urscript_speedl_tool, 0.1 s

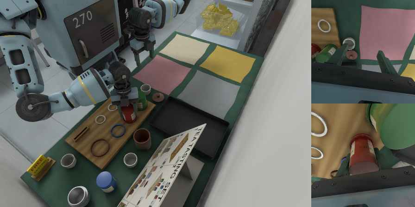R -150 671 476, 4 97 -25, 99 -1 14, 53. L -75 565 721, 1 100 0, 73 -1 68, 75. Base. Camera 729, -3 78 62, 100 4 0

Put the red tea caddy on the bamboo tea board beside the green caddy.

speedl(in_tool([0.000, 0.000, 0.000, 0.00, 0.00, 0.00]), a=5) # right
rq_move(88) # right
speedl(in_tool([0.000, 0.000, 0.000, 0.00, 0.00, 0.00]), a=5) # left
rq_move(81) # left
set_base([0.000, 0.000, 0.00])
